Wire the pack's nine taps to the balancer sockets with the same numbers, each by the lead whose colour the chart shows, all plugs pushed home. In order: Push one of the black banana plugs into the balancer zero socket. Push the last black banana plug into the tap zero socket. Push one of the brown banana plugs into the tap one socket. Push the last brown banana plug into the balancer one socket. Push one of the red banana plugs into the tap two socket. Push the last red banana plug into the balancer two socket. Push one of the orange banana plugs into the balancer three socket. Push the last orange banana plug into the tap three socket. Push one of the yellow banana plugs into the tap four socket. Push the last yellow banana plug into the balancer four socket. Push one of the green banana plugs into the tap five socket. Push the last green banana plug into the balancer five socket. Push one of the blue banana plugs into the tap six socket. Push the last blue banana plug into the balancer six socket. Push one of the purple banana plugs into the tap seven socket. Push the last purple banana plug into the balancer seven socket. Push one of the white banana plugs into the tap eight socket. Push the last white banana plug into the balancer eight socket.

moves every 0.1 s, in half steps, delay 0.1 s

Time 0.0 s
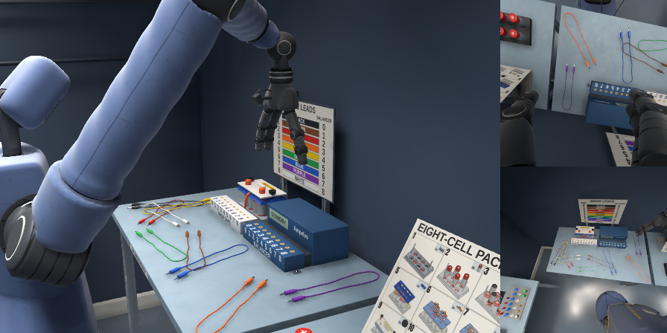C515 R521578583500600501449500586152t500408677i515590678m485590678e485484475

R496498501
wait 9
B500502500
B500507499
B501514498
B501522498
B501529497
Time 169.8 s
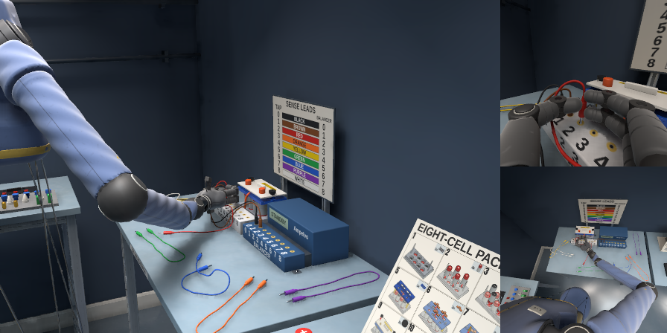C515 R476650726539505592592500461002t500486660i515510661m485512661e421597551

R499504509
R501504508
R501506508
R499506504
R499506503
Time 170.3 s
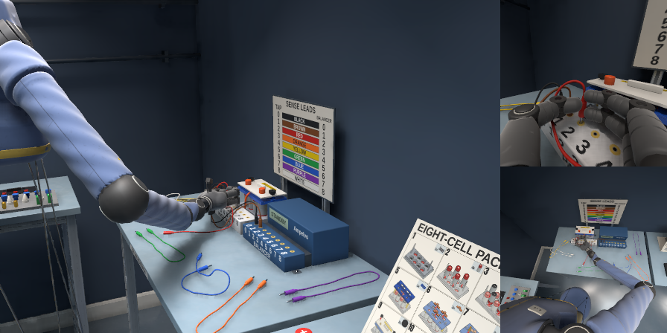C515 R477652728539505592592500461002t500486660i515510661m485512661e421599553

hold
hold
hold
R494508502t500517489i500487492m500485491
R494514502
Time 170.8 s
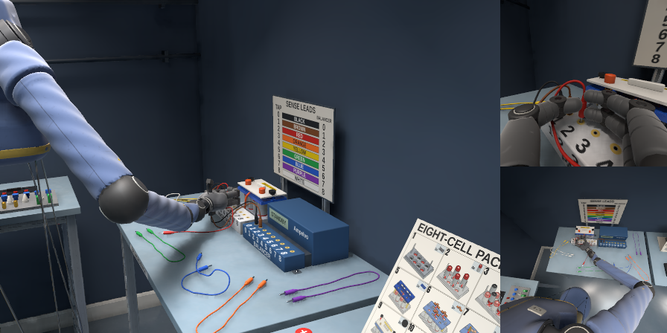C515 R477652728539505592592500461002t500486660i515510661m485512661e421600554

R495518504
R495516504
R497520503
R497524503
R496528501
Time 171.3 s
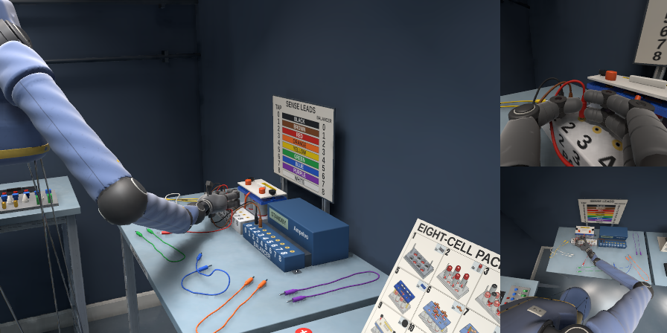C515 R477654729540505592592499460002t500486659i515509661m485512661e420601555

R496530499
R496528499
R496522501e501502504
hold
hold
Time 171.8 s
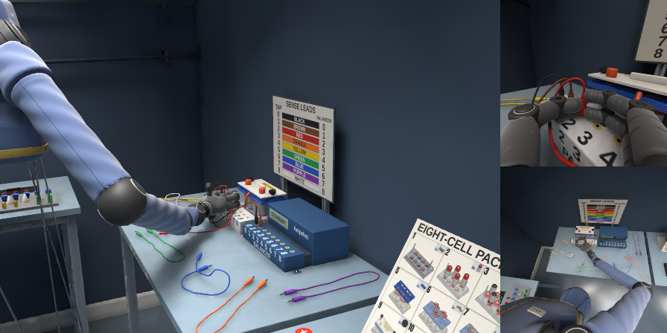C515 R477656729539505592592499461002t500486659i515510661m485512661e421601556

hold
R496514501
R496508501
R496502501501500502500t500511492i500493494m500490494
R496500499t500499498i500503497m500501497
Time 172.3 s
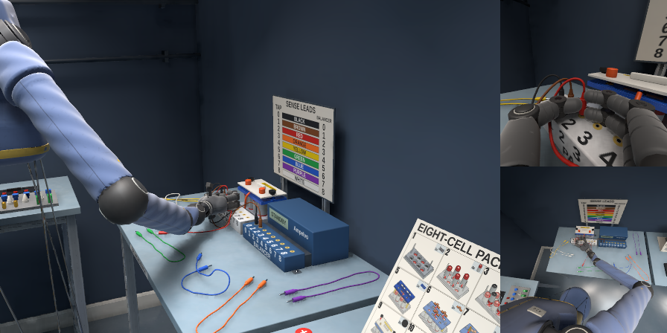C515 R477656729539506592592499461002t500486660i515510661m485512661e421601555

Rt500491501i500511499m500509499
Rt500490501i500512500m500510499
R496498501t500490501m500511501
Rt500494499i500504500m500508501
Rt500496499i500501500m500506501
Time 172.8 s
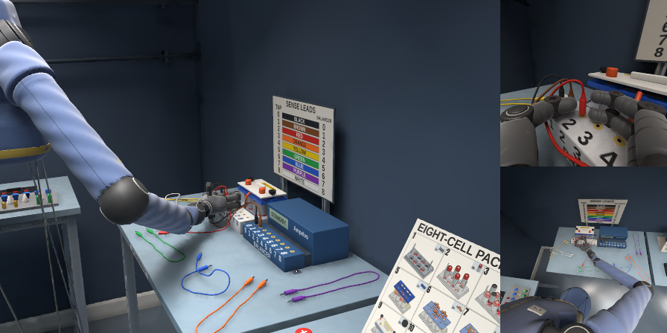C515 R477656729539506592592500461021t500477660i515521660m485520659e421600555

Rt500498499
hold
R496498499t500503500i500498500m500500501
R496488499t500505500i500497500m500496500
R498474501t500505501m500495500
R499474503t500501500i500499500m500498499
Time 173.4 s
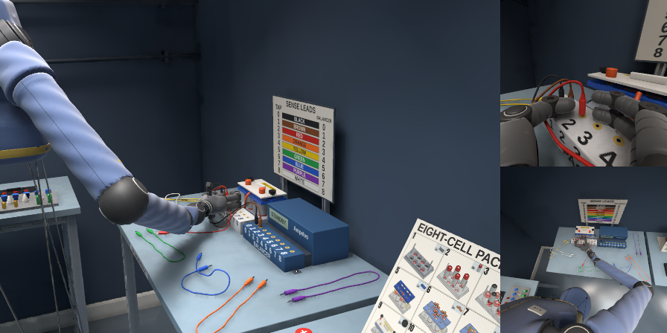C515 R477655728539506592592500461022t500478658i515520660m485523660e421600554

Rt500505497i500495497m500495497
Rt500499500i500499500m500498500
Rt500501499i500498499m500497499
Rt500499502i500500502m500500502
Rt500503501i500496501m500496501
Rt500504501
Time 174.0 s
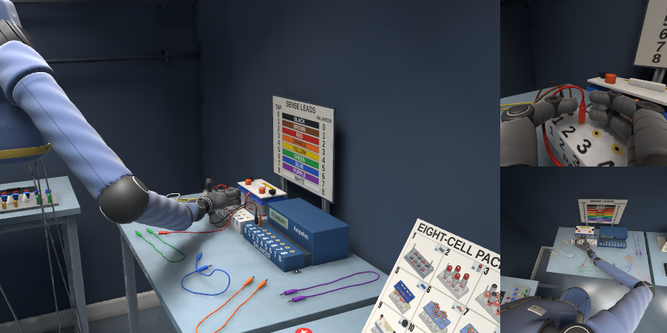C515 R477652729539505592592500461016t500480658i515517660m485519660e421599554

Rt500505500i500495500m500495500
Rt500504500i500495500m500495500
Rt500504500i500495500m500495500
Rt500503500i500495500m500495500
Rt500499500i500495500m500500499
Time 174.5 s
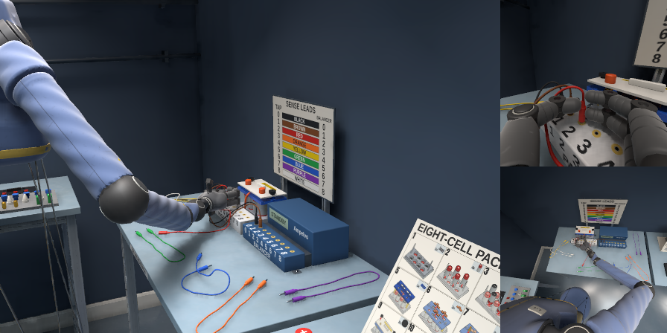C515 R477652729539505592592500461004t500485659i515511660m485513661e421599554

Ri500495500m500500499
Ri500495499
Rt500506497i500497498m500495498
Rt500512494i500494495m500491496
Rt500517490i500490492m500487493
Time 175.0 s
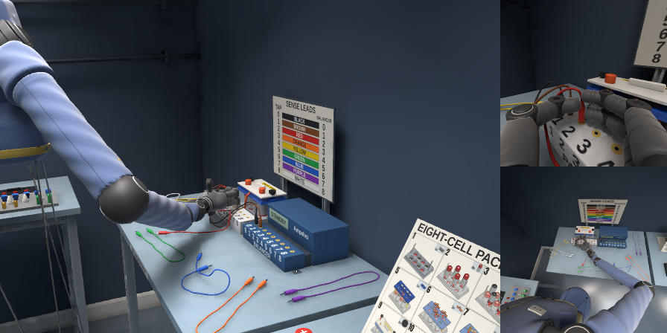C515 R477652729539505592592500461002t500485659i515505660m485512660e421599554

Ri500490493m500487493
Ri500490494m500486493
Rt500515490
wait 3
R494500502
R495502504
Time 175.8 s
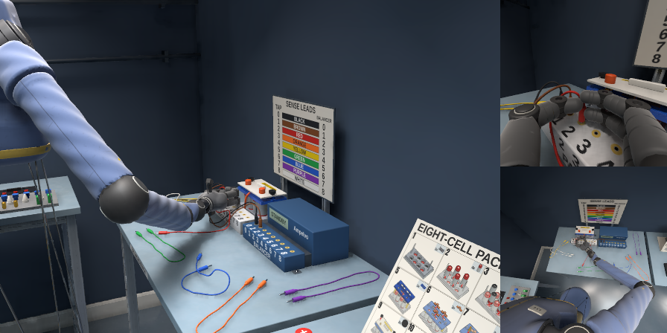C515 R477652729539505592592500461000t500487659i515503658m485512660e421599554

R494508502
R494514502
R494520500
R496524499
R496520499
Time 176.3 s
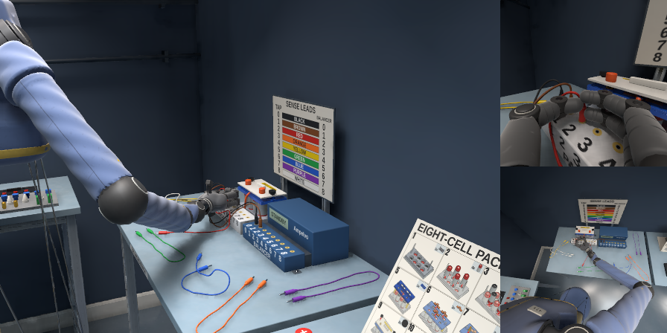C515 R477654729539505592592500461000t500488659i515503658m485512660e421600555

hold
hold
R493508498
R493502498t500515490
R493498498t500509493i500497497m500491495e504492494
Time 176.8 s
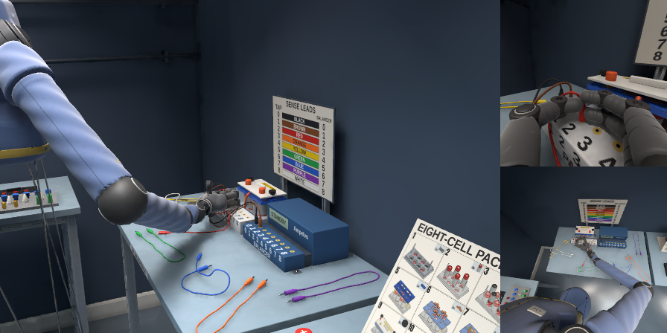C515 R477654729539505592592500461000t500488659i515503658m485512660e421600554

R493496498t500498498i500509500m500502498
R493492498t500490500i500517502m500509500
Rt500489500i500517502m500510500
R496492499m500509501
Ri500505500m500504500
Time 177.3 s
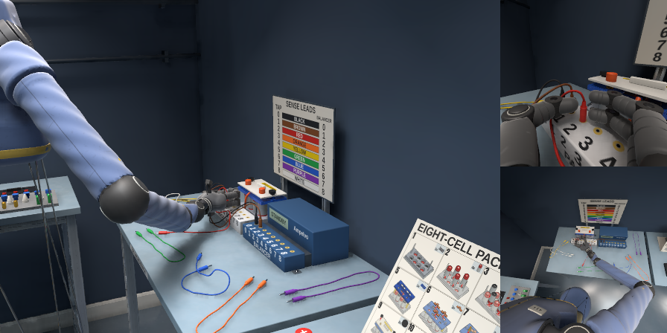C515 R476653728539506592592500461019t500479659i515519660m485520660e421599554

Rt500499500i500501500m500501500
hold
R497496497m500499500
R485484476
R472470451497500497500
R461452438479496488500
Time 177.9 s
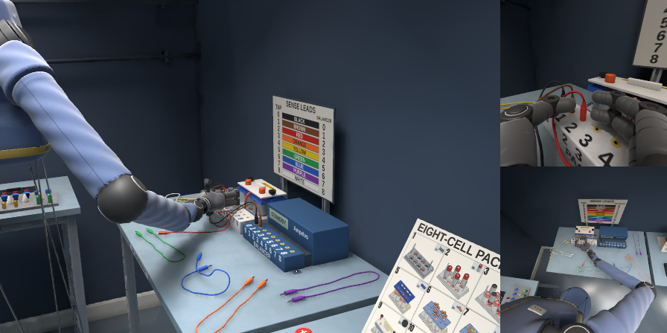C515 R474650723540506592592499460023t500476659i515522660m485522660e420596548

R452440438460492476500
R449440446444488467500e533384427
R448448455435482462500
R454456466431474455500
R459466470433466450500
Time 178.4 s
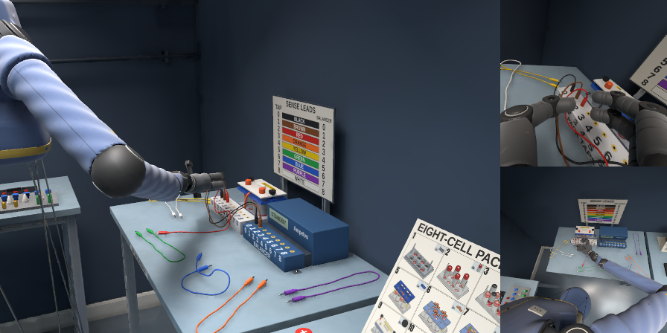C515 R463639710536535586590462477023t500476659i515522660m485521660e425576534

R463472475435458449500e540420492
R467476478438454450500e545426507
R467478480440450451500e547434517
R467480480443444454500e547440530
R468482482444440456500e551444537
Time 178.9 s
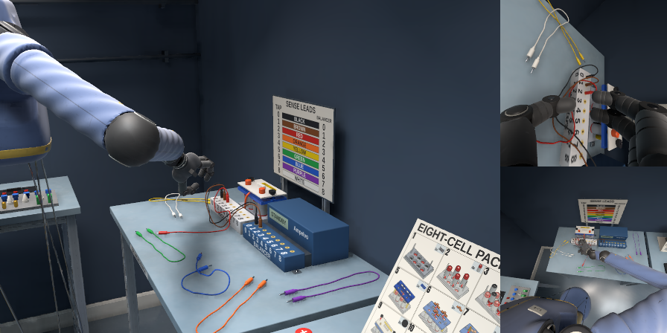C515 R454633703529563572560429538023t500477659i515522660m485521660e434558532

R469484484447438458500e555446548
R469488484448434461500
R469490484449432465500
R469490485451428469500
R469492485453426470500
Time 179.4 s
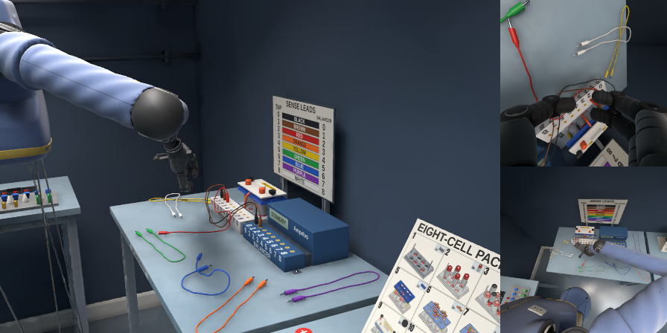C515 R444631697518584551491450586023t500477659i515522660m485521660e450544547

R469494485456424473500e551454577
R469496485458422477500
R469498485461420480500
R469500485462418484500
R470502487466416487500e533470573
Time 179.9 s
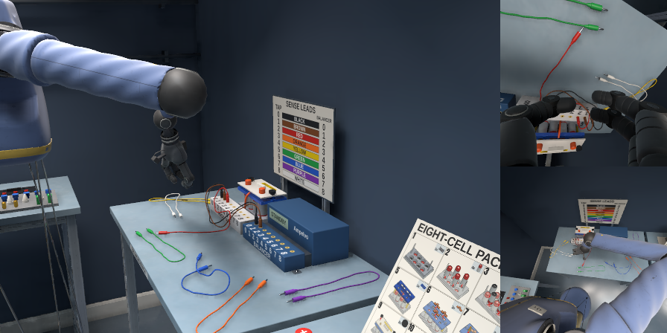C515 R437631693510594532432483571023t500477659i515522660m485521660e459536562

R468504488468416488500e530470572
R468506488471414491500
R468508488473412495500
R470510487476412498500
R470514487480412499500e514484552
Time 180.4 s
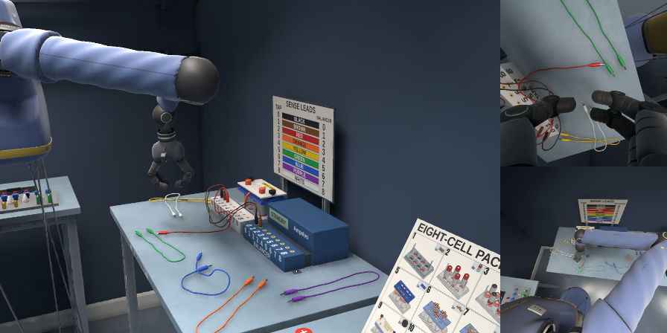C515 R430633688501599512400501504023t500477659i515522660m485521660e466530579

R467518486485412499500e519446553
R467522486488412502500e520408567
R469526485492412501500e516418556
R469532485496412501500e508470527
R469540484501414502500e499514504
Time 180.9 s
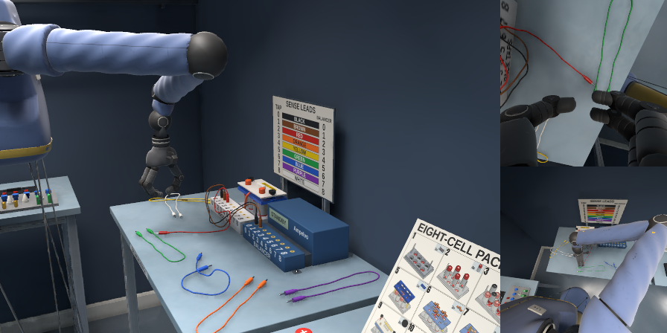C515 R422640684498600500428499431023t500477659i515522660m485521660e470516595

R474546486503416501500e499530496
R480550490503420501500e498534501
R483552493503428501500e496540499
R489554498502444499500e494554489
R491554499502462499500
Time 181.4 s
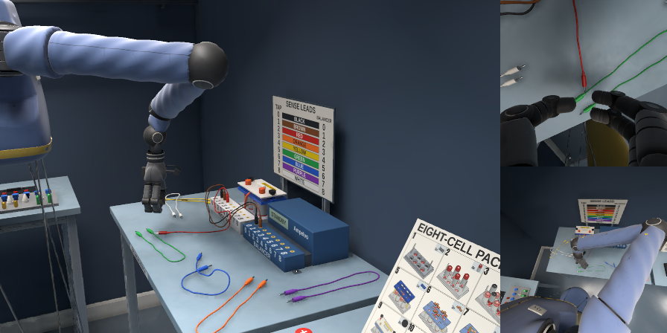C515 R417653681497600500491499400023t500477659i515522660m485521660e470522598

R496534499502480499500
hold
hold
hold
hold
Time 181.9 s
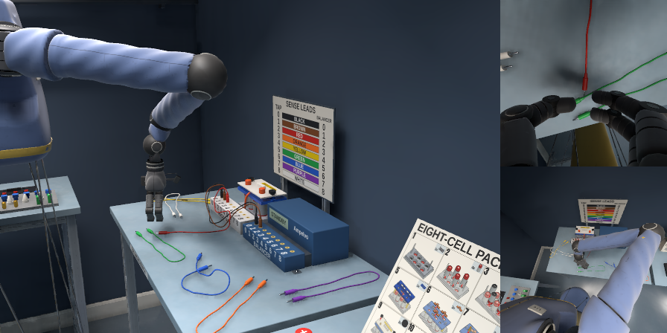C515 R417659681497600500504500400023t500477659i515522660m485521660e469530597

R515512499
R530526496
R534538494
R527542497
R515542499500500500500
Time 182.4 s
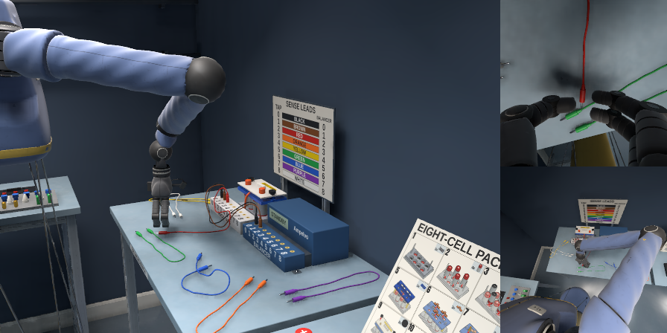C515 R422666680497600500504500400023t500477659i515522660m485521660e469532594

R503538501
R498528501
R496518501
R496508501
hold
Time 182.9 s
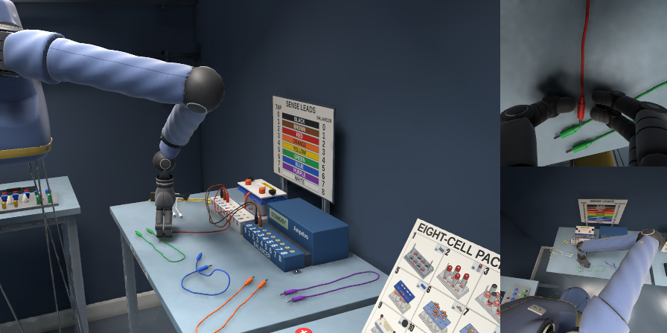C515 R424674680496600500504500400022t500477659i515521660m485521660e468538594

hold
R498496501t500505500i500496500m500495500
R498492501
Ri500496500
Rt500503500i500496500m500495500
Rt500503500i500496500m500495500
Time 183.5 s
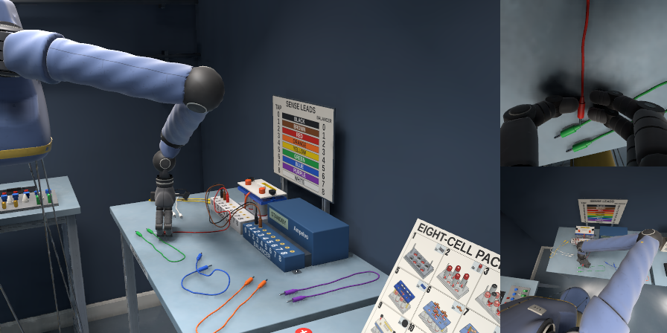C515 R424673680497600500504500400014t500481658i515518659m485517660e468538594

Rt500503500i500496500
Rt500504500i500496500m500495500
Rt500504500i500496500m500495500
Rt500499500i500496501m500499501
Ri500495501m500501500
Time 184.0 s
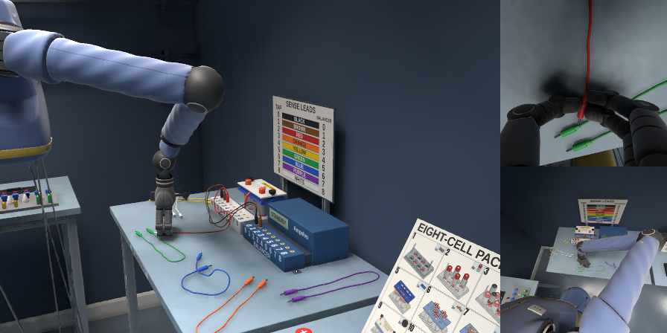C515 R424673680496600500504500400004t500485659i515512660m485511660e468538594

Ri500495500
Ri500494500
Rt500502499i500499499m500498499
Rt500505498i500498498m500496498
hold
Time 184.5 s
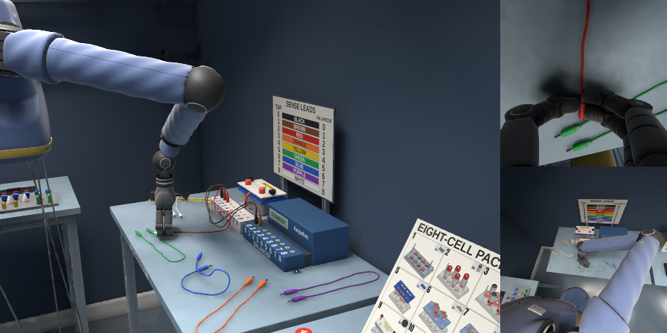C515 R424673680496600500504500400004t500483659i515507661m485512660e468537594

Rm500497499
Ri500497498
Rt500504498m500496499
R496496501t500505498i500496498m500496498
R498476501500506500500e502482493
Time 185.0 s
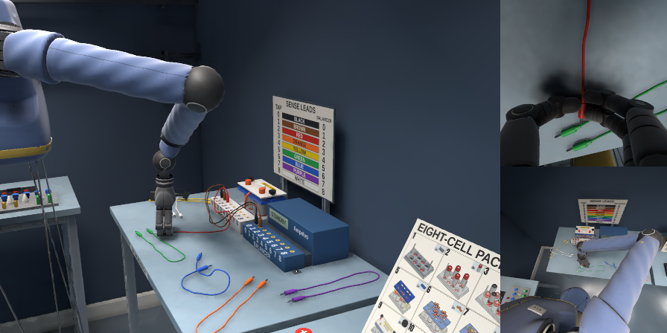C515 R424673680496600500504500400003t500484659i515508660m485511660e468537594

R501450497500514500500t500506497i500495498m500495498e503464486
R504442494498534501500
R507452491497556499500t500507496i500494496m500494497
R512462487496572499500t500508496m500493497
R515464484496580499500i500493496
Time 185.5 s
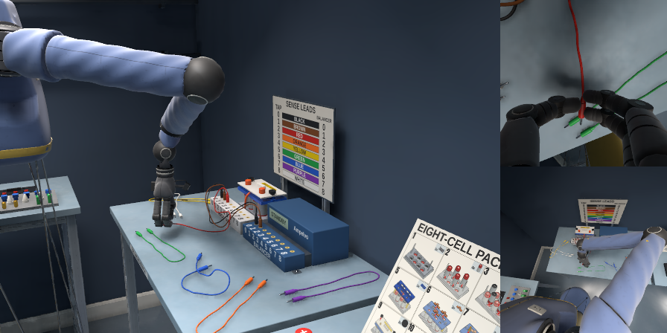C515 R425663679497600500480500402002t500485659i515508661m485511660e468531590

R520468480496584499500t500509495m500493496e493488456
R522472479496586499500i500492496m500492496e493482458
R527474475496586499500t500510494i500492495
R529476475496588499500
R530480472497588499500t500511494i500491495m500491495
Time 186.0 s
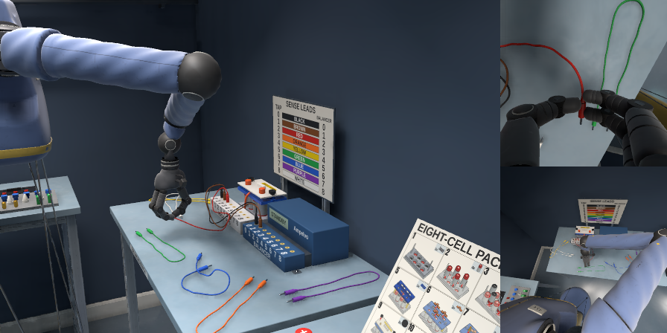C515 R432655672496600500414497449002t500485659i515508661m485511661e466528577

R532480471499588498500e482492445
R534482471501588497500e480494437
R533484473505588496500t500512493i500490494m500489495e475498430
R531488474511588496500e467500418
R531488474516586496500t500513492i500489493m500488494
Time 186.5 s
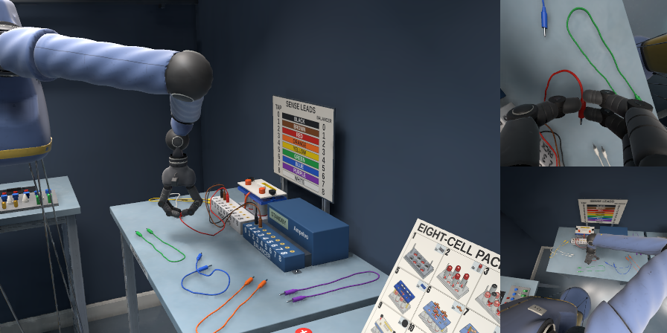C515 R440651666499600503402498519002t500485659i515508661m485511661e462527565

R529488475518586498500
R530488477521586499500t500514491i500488493m500488493
R531490478525584499500
R531490478528584501500t500515490i500487492m500487492e438508403
R529492479531582504500e434502398
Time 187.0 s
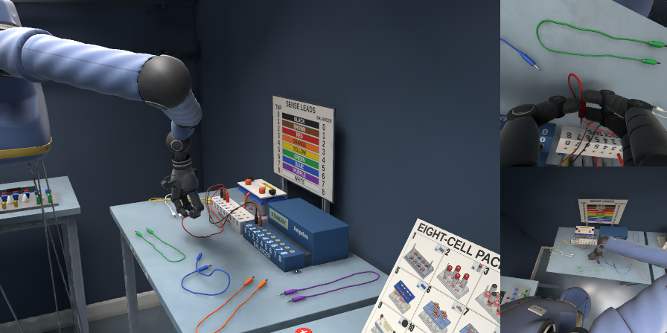C515 R451649659510598520450487586002t500485659i515507661m485511661e447528538

R531492480536580506500e426502399
R531492480539580509500e419506399
R531492480543578512500e418504408
R531494480546574515500e420500418
R534494482548572517500
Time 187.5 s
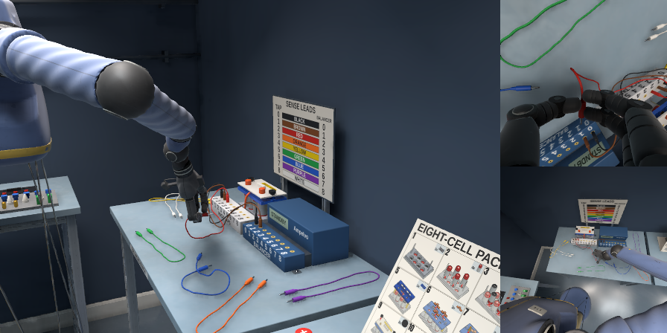C515 R460647653523589539520457588002t500485659i515507661m485511661e430529517

R534496482552570520500
R534496483555568523500
R537494485559564523500
R537496485562560525500
R539498484565556528500
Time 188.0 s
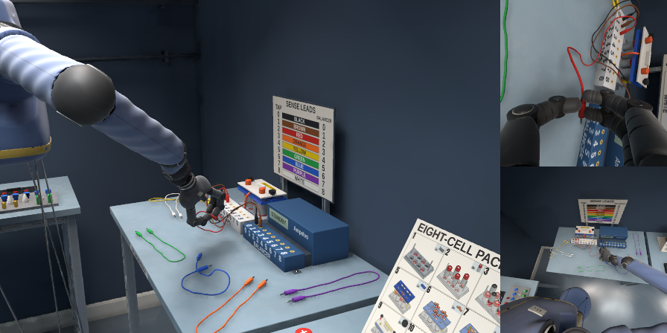C515 R469646650535574557568438539002t500485659i515507661m485511661e417530506

R541498485568550529500
R549498489571544528500e494526500
R558500490576538524500e507542513
R566500494580530522500e519564529
R569502497580524522500e526582542
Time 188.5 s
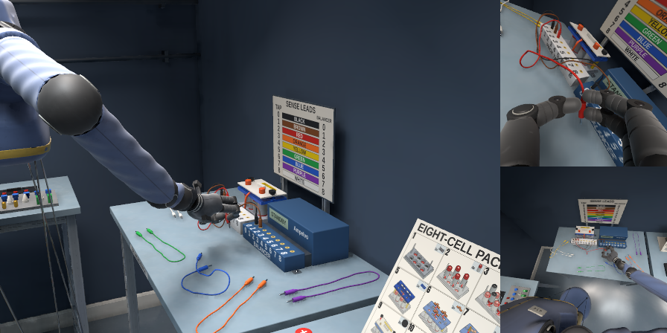C515 R484645646549540577586462465002t500485659i515507661m485511661e414538505

R577502507573518521500e532592554
R583502517562512518500e536596564
R582502526541506509500e534576560
R573500531518504502500
R545498524
